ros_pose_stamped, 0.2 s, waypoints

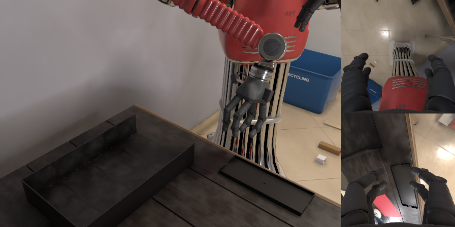R 576 -223 107, 24 -31 -92, -47 79 -39, 57, tips 18 -38 147, 18 35 147, -18 35 147, -18 -35 147. L 344 74 317, 0 0 -100, 0 -100 0, 126, tips 18 74 147, 18 -74 147, -18 -74 147, -18 74 147. Camera 1345 -476 660, -84 7 -54, 8 100 0
right_pose: {position: {x: 0.5764, y: -0.2230, z: 0.1066}, orientation: {x: -0.261, y: 0.944, z: -0.187, w: 0.073}}
right_gripper: {position: 0.0568}
right_thumb: {thumb_x: 0.0184, thumb_y: -0.0376, thumb_z: 0.1470}
right_index: {index_x: 0.0184, index_y: 0.0352, index_z: 0.1471}
right_middle: {middle_x: -0.0184, middle_y: 0.0352, middle_z: 0.1471}
right_ring: {ring_x: -0.0184, ring_y: -0.0352, ring_z: 0.1471}
left_pose: {position: {x: 0.3435, y: 0.0739, z: 0.3166}, orientation: {x: -1.000, y: 0.000, z: 0.000, w: 0.000}}
left_gripper: {position: 0.1261}
left_thumb: {thumb_x: 0.0184, thumb_y: 0.0740, thumb_z: 0.1466}
left_index: {index_x: 0.0184, index_y: -0.0740, index_z: 0.1466}
left_middle: {middle_x: -0.0184, middle_y: -0.0740, middle_z: 0.1466}
left_ring: {ring_x: -0.0184, ring_y: 0.0741, ring_z: 0.1465}

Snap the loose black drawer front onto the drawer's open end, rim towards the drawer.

right_pose: {position: {x: 0.6032, y: -0.1853, z: 0.0803}, orientation: {x: -0.301, y: 0.925, z: -0.213, w: 0.088}}
right_gripper: {position: 0.0518}
right_thumb: {thumb_x: 0.0184, thumb_y: -0.0346, thumb_z: 0.1470}
right_index: {index_x: 0.0184, index_y: 0.0352, index_z: 0.1461}
right_middle: {middle_x: -0.0184, middle_y: 0.0352, middle_z: 0.1461}
right_ring: {ring_x: -0.0184, ring_y: -0.0353, ring_z: 0.1461}
left_pose: {position: {x: 0.3436, y: 0.0737, z: 0.3165}, orientation: {x: -1.000, y: 0.000, z: 0.000, w: 0.000}}
